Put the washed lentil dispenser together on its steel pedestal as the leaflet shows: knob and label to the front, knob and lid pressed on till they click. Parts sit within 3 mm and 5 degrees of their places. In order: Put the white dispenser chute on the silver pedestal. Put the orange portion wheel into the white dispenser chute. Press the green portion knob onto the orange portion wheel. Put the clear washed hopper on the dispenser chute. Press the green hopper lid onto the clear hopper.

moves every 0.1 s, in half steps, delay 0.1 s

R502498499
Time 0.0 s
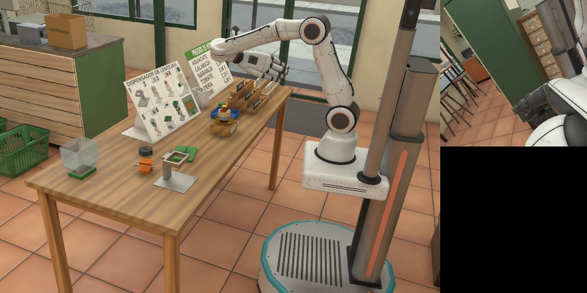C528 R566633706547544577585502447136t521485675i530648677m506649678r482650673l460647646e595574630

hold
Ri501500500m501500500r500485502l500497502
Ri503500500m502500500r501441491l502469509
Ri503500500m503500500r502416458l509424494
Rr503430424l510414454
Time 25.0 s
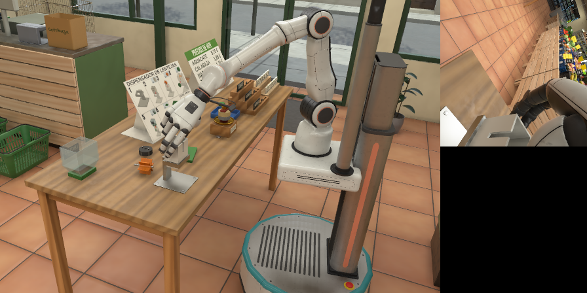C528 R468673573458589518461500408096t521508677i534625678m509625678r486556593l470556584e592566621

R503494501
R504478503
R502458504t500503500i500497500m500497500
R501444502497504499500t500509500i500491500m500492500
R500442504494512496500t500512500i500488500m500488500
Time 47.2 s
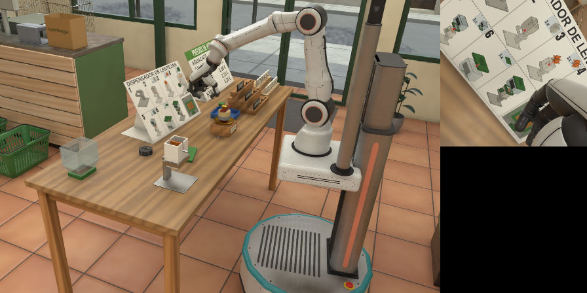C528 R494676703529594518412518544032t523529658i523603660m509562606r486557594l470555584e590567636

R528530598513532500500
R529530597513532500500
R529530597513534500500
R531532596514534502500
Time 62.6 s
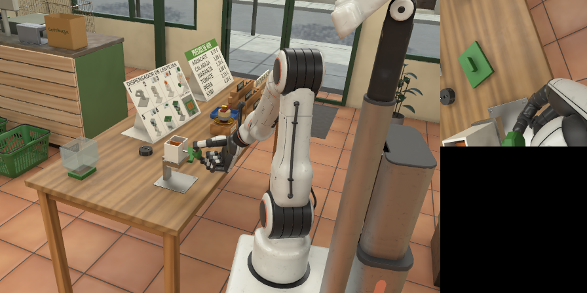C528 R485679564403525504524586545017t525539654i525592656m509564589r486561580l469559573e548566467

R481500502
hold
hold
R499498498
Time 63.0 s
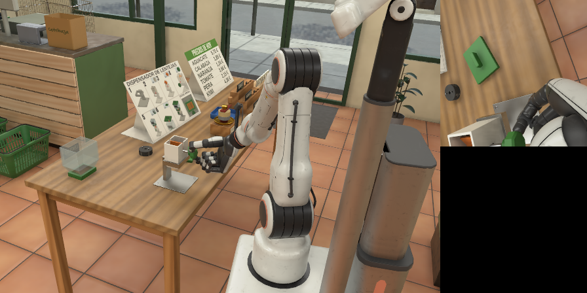C528 R482679564403523503522586546017t525539654i525592656m509564589r486561580l469559573e547566469

hold
hold
R500500500500502500500
R496498502
R490498503
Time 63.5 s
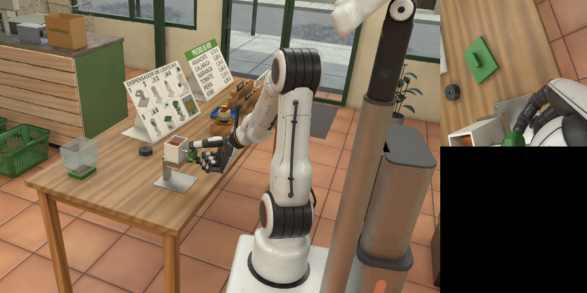C528 R481679564403523504522586546017t525539654i525592656m509564589r486561580l469559573e547566468

R487498504
R485500505
R487500506
R492498502
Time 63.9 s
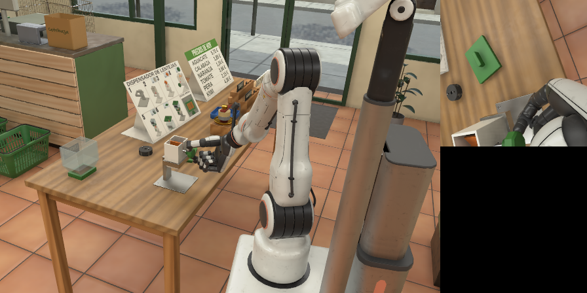C528 R479679565403523504522586546017t525539654i525592656m509564589r486561580l469559573e547566469

R497498499
hold
hold
R496500502
R493500503
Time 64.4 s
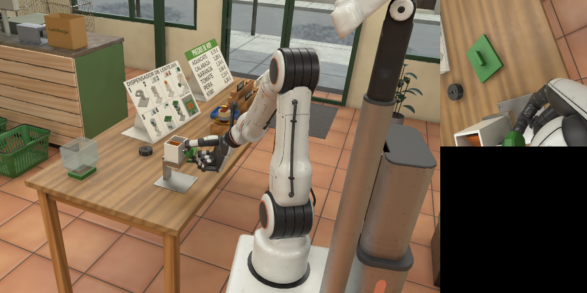C528 R478679566403523504522586546017t525539654i525592656m509564589r486561580l469559573e546566470

R490498503
R488498503
R487500504
R485500505t500518495
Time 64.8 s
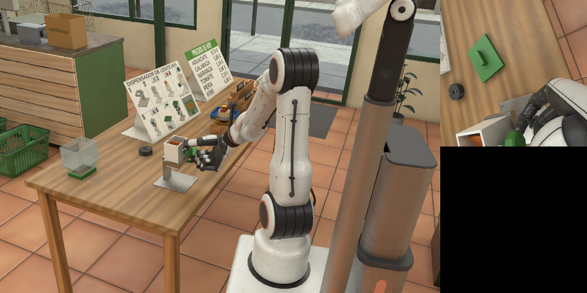C528 R477679566403523504522586546017t525539654i525591655m509564589r486561580l469559573e546566470

hold
R488502503
R496504500
R505502496
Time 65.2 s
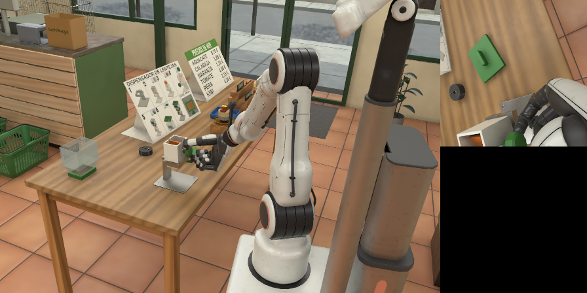C528 R476678567403523504522586546017t524538653i525590654m509564589r486561580l469559573e546566470

R510502493
R514500491
R511500495
R505500496
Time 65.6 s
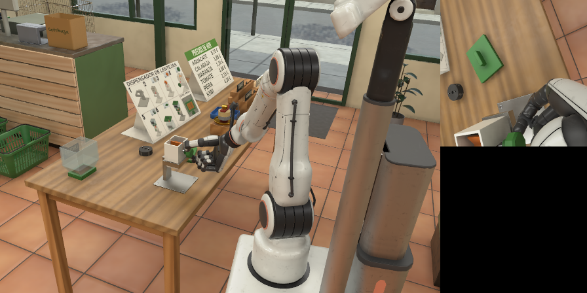C528 R478679566403523504522586546017t524539654i525591655m509564589r486561580l469559573e546566470

R503500496
hold
hold
R499500498
R497500499
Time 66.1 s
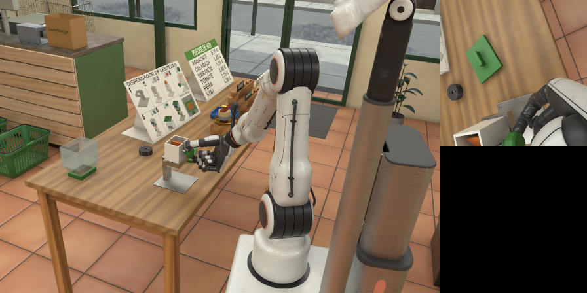C528 R478679566403523504522586546017t523539655i525591656m509564589r486561580l469559573e547566470

R496500500
R494500501
Rt503518493
hold
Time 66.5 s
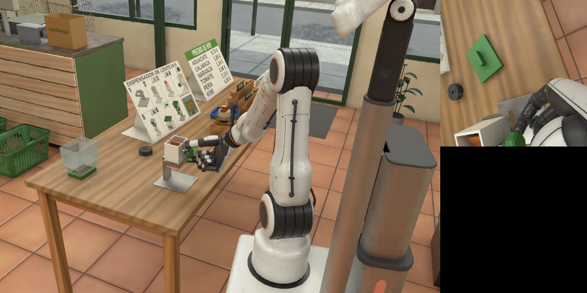C528 R478679566403523504522586546017t523539655i525591656m509564589r486561580l469559573e546566470

hold
hold
Rt501509497i501491496
Rt499500500i500499500
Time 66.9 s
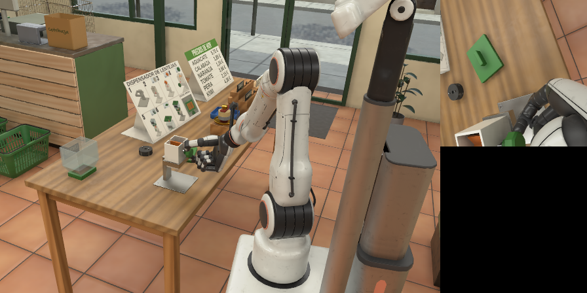C528 R477679566403523504522586546017t525539654i525591656m509564589r486561580l469559573e546566470

Rt500499500i500501500
Rt499499500i500501500
Rt500499500i500502500
Rt500498500i500502500
Rt497493504i499509502m500499506r500500504l501498503
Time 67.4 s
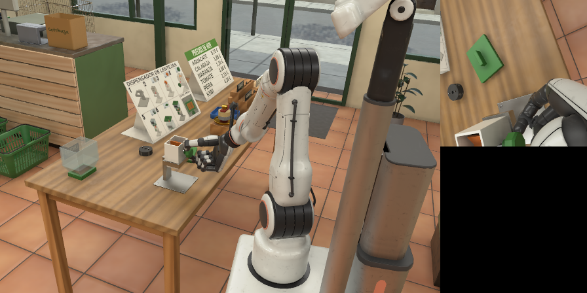C528 R477679566403523504522586546021t524536655i525594656m509564589r486561580l469559573e546566470

Rt496492505i498508502m500499508r500499506l501496505
Rt499496501m500501510r500495507l501497507
Rm500500509r500497508
Rt502502498m500499507r499501505l500500503
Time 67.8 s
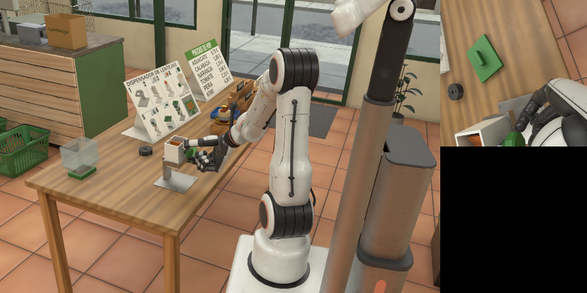C528 R477679566403523504522586546032t521529658i523602658m509563597r486559585l470556578e546566470

Rm500499505r500501505l500500502
Rt500501500r500500503l500500502
Rm500500502l501500503
Rr500499502
R511498495l501500502
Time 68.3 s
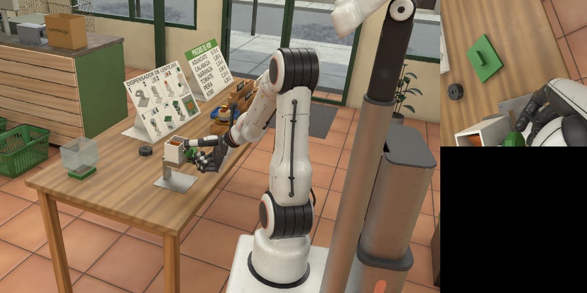C528 R477679566403523504522586546030t523531657i523602658m509562605r486557593l469556582e546566470

R531498485
R541498480503498496500t497495509i499506510l500500501
R539496484507492492500t498492516i498511520
R528494493511484486500t502486518i499514517
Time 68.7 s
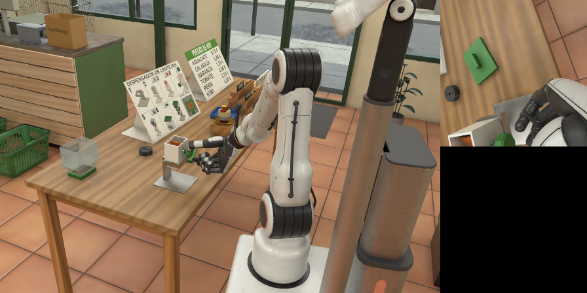C528 R483679564403524504523586546032t522530659i523604661m509562606r486557594l470555584e548566467

R516490501513480480500t502486510i500510507
R506482508516478477500t501482504i500516501
R502478513517476476500t501486501
R500476518517474476500t502491501
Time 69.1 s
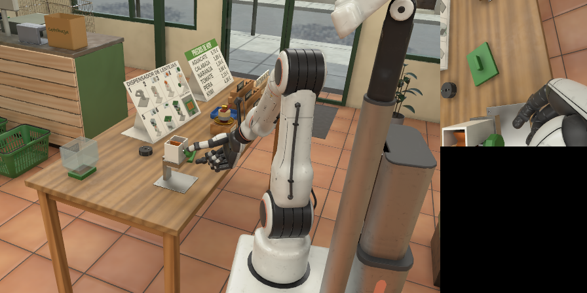C528 R488677563407537494527577558059t523512676i521621677m509562606r486557594l470555585e548565464

R495474522517476476500t498497500
R491472522517476476500
R484470523516476477500t498500500
R482468527516476479500
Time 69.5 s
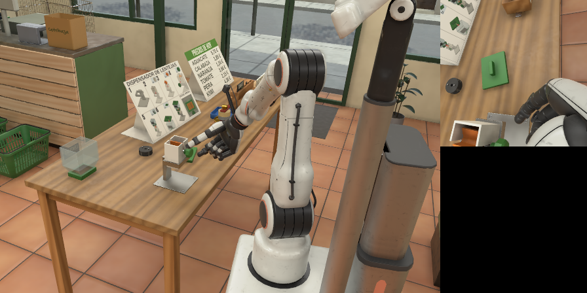C528 R488673566416552484527566570072t523503677i521630678m509562606r486557594l470555585e548565463

R477468527516474479500
R473468526516474479500
R466470525516476479500
R459470526517476481500
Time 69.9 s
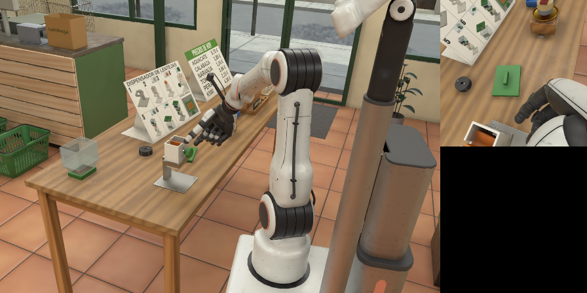C528 R484668572430567476522552583072t521503677i521630678m509562606r486557594l470555585e546566466

R453470527517474481500
R448472525517474481500
R443476521517476481500
R439478521517476481500
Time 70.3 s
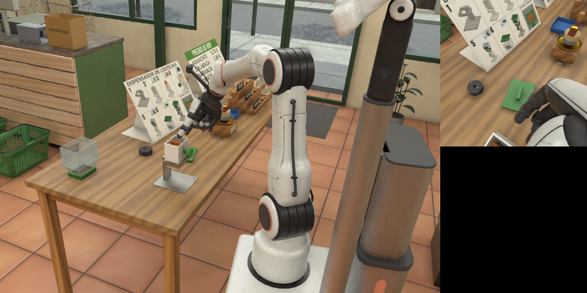C528 R475662578449582473510537592072t521503677i521630678m509562606r486557594l470555585e542567471

R432480520517474481500
R426482516517474481500
R422486513518474482500
R418490511516474483500
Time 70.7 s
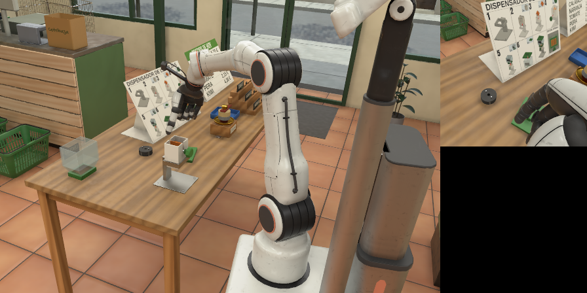C528 R463659583466591475498526597072t521503677i521630678m509562606r486557594l470555585e536569478

R415494508516474483500
R411496503518474482500
R407498501518474482500
R403502498519474484500
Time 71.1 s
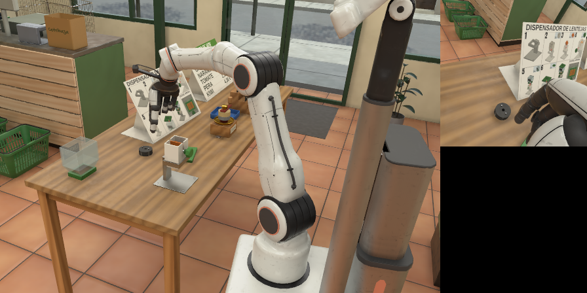C528 R446657586484597482481515597072t521503677i521630678m509562606r486557594l470555585e526574484

R404506495519476484500
R401510492519474484500
R403512492519474484500
R403516487519474484500
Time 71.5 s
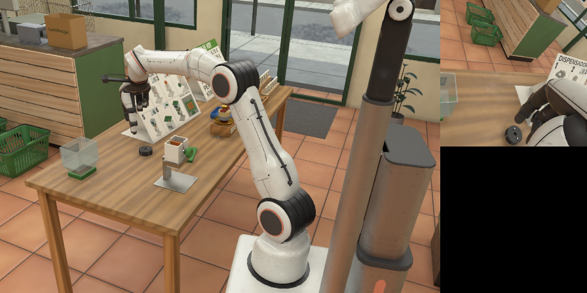C528 R423659586503600495461506592072t522503677i521630678m509562606r486557594l470555585e512581489

R405518484519474484500
R407520483519472484500
R410520484519472484500
R416522483520474486500
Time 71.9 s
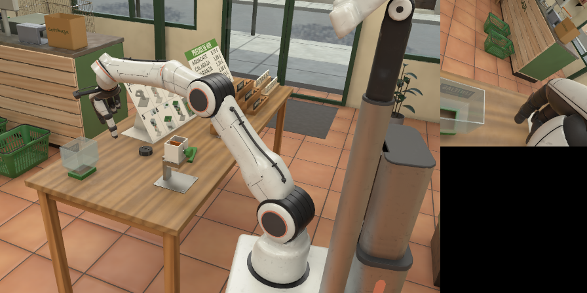C528 R402663584516598510444501583072t522503677i521630678m509562606r486557594l470555585e498592491

R420524481520474486500
R429522481522474485500
R436522482522474485500
R443522483520472486500
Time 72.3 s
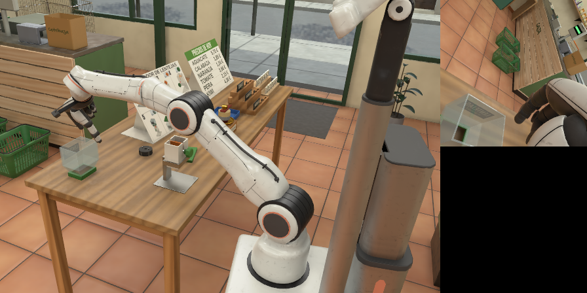C528 R387667581524594525430498572072t522503677i521630678m509562606r486557594l470555585e486605491

R455520484519474484500
R467516487518476487500
R477512489517478489500
R491508495514484491500
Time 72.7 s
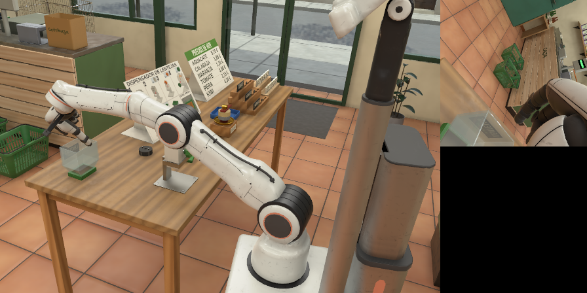C528 R374672579528584546416499554072t522503677i521630678m509562606r486557594l470555585e479613488

R497506495510486493500
R500504496506490495500
R501498497504496498500
hold
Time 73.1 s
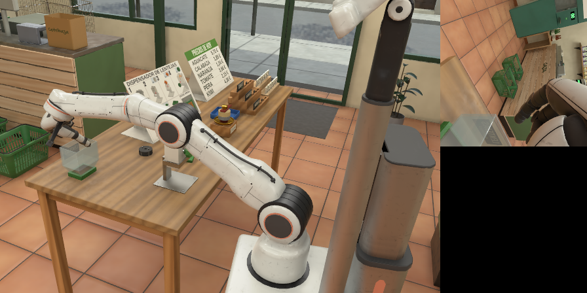C528 R372674578528578556410500545072t522503677i521630678m509562606r486557594l470555585e479611486

hold
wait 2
R504498500
R505498502
hold
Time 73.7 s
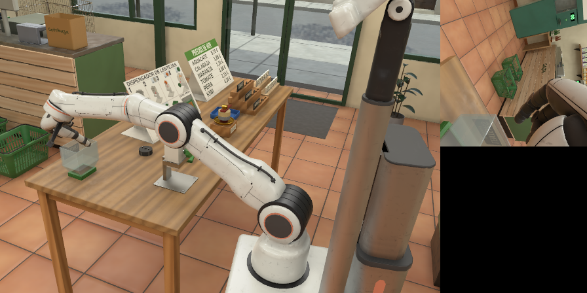C528 R372674578528578556410500544072t522503677i521630678m509562606r486557594l470555585e479610486

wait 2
Ri501501501m500500501
Rt500496500i503506501m499501516
Rt500489500i508508501m498513544
Rt500484499i509514499m499553565
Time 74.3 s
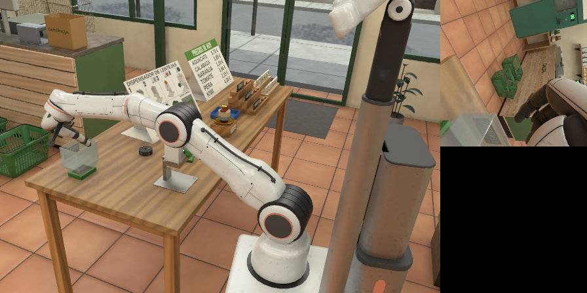C528 R373674578528578556410500544074t521502677i522633678m509561610r486557594l470555585e480610486

Rt500486498i509508499m501582552
Ri505508498m502561526
Rm502533502
Rm501514500
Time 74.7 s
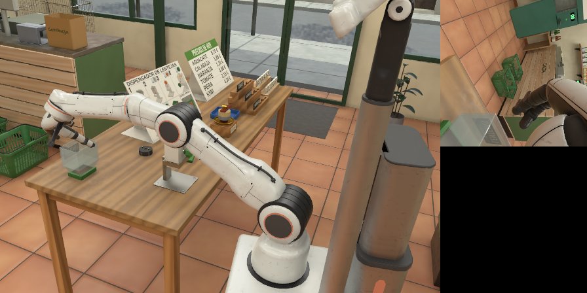C528 R373674578528578556410500544134t521485675i533645678m508635678r486557594l470555585e480610486

Rm500510500
hold
hold
R509516500t500507502i500493502m500498500
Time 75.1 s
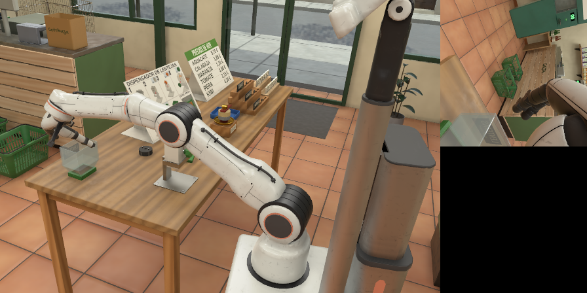C528 R373674578528578556410500544136t521484675i533648677m509649678r486557594l470555585e480610486

R513534505502498499500t500513501i500487501m500492499
R513542509t500515501i500485501m500489500
R511538513t500511500i500489500m500488500
R509532509t500503500i500496500m500489500
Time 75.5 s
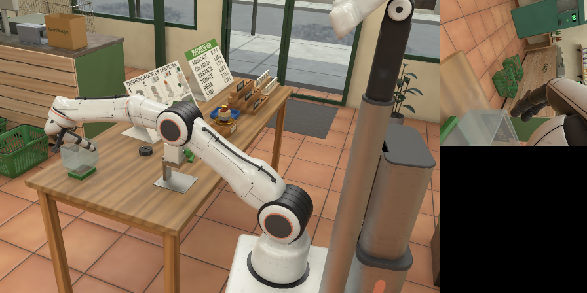C528 R375680580528577557410500544120t522497677i533635678m509641678r486557594l470555585e480610487

R507522505t500503500i500498500m500495500
R504510503t500501500i500501500m500501500
Rt500507500i500497500m500499500r500500498l500500499
Rt500501500i500499500m500497500r500500499l501500500
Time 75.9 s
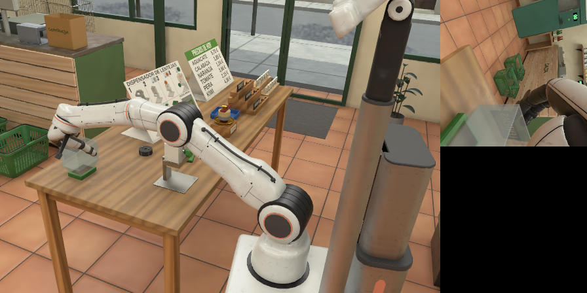C528 R376685581528577557410500544109t522501677i533631678m509632678r486557594l470555585e480611488

Rt500506500i500497500l501500499
Rt500498500i500501500r500500501l500500501
hold
hold
hold
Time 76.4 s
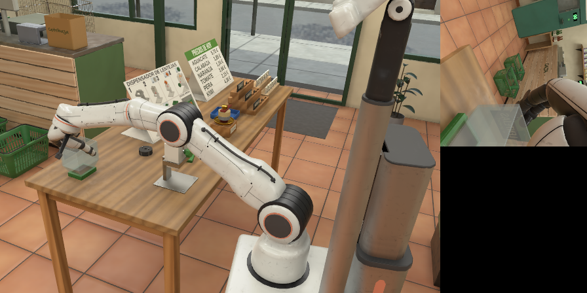C528 R376685581528577557410500544105t522504677i533630678m509630678r486557594l469555585e480611488

hold
Rt500504500i500496500m500495500
hold
Rt500504500i500496500m500495500
Rt500504500i500496500m500495500
Rt500504500i500495500m500495500
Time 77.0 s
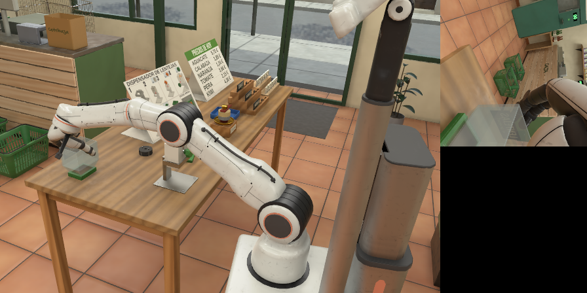C528 R376685581528577557410500544097t522507677i533626678m509625678r486557594l469555585e480611488

Rt500504500m500495500
Rt500504500i501495500m500495500
Rt500504500i501495500m500495500
Rt500504500i500495500m501500500
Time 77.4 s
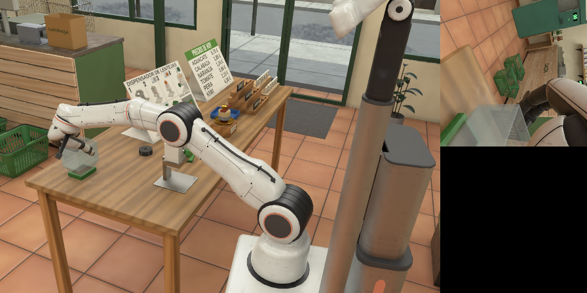C528 R376685581528577557410500544089t522511677i533622678m509620678r486557594l469555585e480611488

Rt500504500i500495500m500501500
Rt500499500i499500500m500499500
Rt500510500i499495500m500493499r500501498l501500498
Rt501523498i499489499m500487498r500500496l501501496
Rt502532496i499484499m500484497r500500496
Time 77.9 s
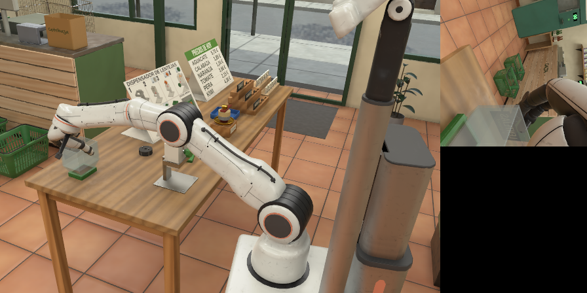C528 R375685581528577557410500544081t521514677i533617678m509617678r486557594l470555585e480611488

Rr500500496l501501496
Rt502532495i499482498m499483496r500500496l501501497
Rr500500496l501501497
Rr499501496l500501497
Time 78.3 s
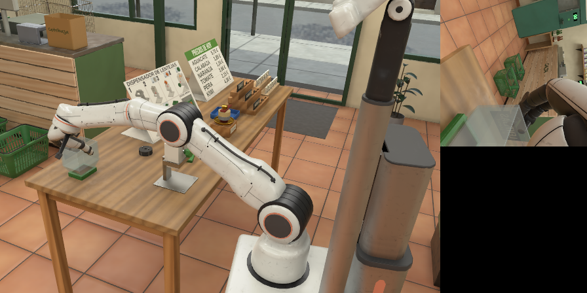C528 R376685581528577557410500544078t522516677i534616678m509616678r486557589l470557580e480611488

Ri499483498r499501496l500501497
R501486497
R501466497r500501496l500501497
R508444494
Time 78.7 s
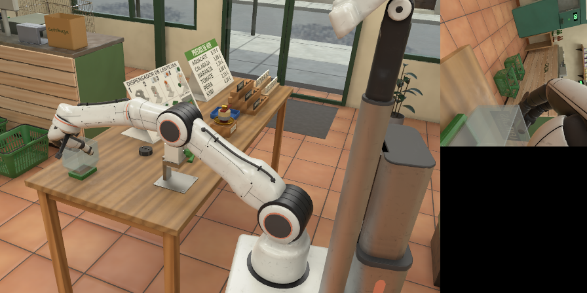C528 R376685581528577557410500544078t522516677i534615678m509615678r486558584l470558576e480611488

R520434486497502499500l500501497
R538434473497504499500r500502498
R559442461497506499500
R571448450
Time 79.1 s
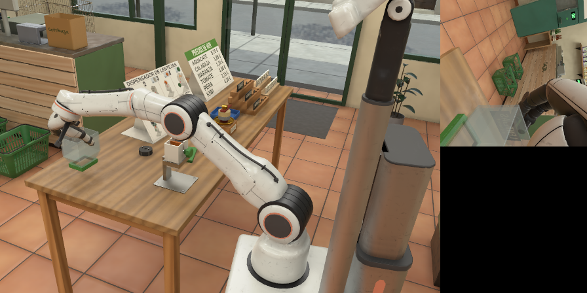C528 R379672578529578556411501545078t522516677i534615678m509615678r486559580l469560573e484602485

R576454446496504497500t501533495r499502499
R579458444
R579460444
R579462444
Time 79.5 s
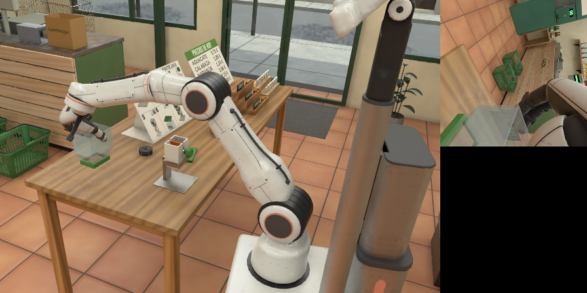C528 R395663567530578555411501546078t522516677i534615678m509615678r486561579l469560572e499585477

R572466447499500498500
R568470452501498497500
R558472459502496499500
R542478468
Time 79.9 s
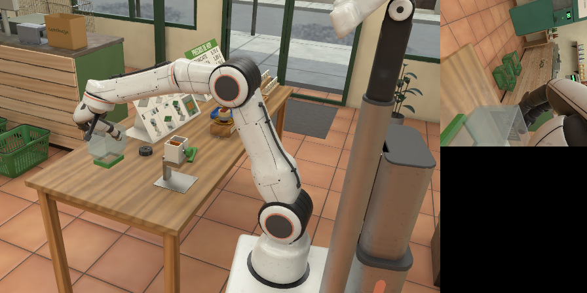C528 R411655556528578556411500545078t521516677i534615678m509615678r485561579l469560572e515573468

hold
R505498497
hold
hold
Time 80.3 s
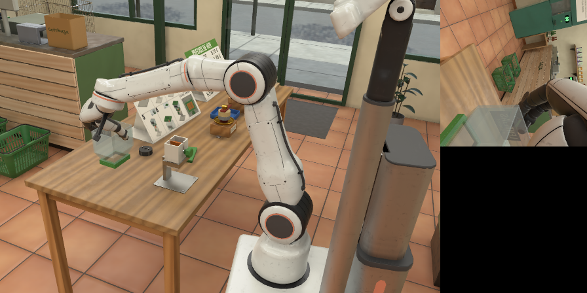C528 R416653552528577557410500544078t521516677i534615678m509615678r485561579l469560572e521570465

B500499500
B499494500
B498488500
B497481501
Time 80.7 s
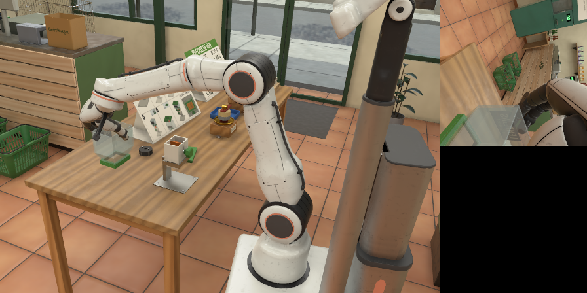C528 R417653553528577557410501544078t521516677i534615678m509615678r485561579l469560572e521570466

B497475501
B496469501
B495464501
B494458501
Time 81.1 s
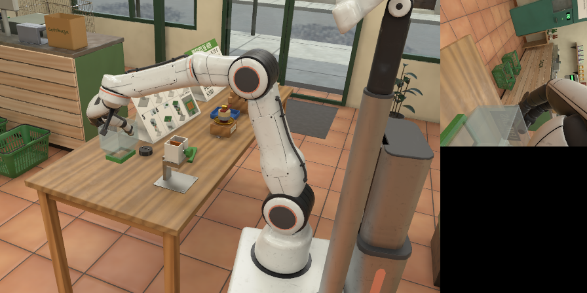C528 R420653563528577557410501544078t521516677i534615678m509615678r485561579l469560572e525570476

B493453501
B493449501
B493445502
B492441502
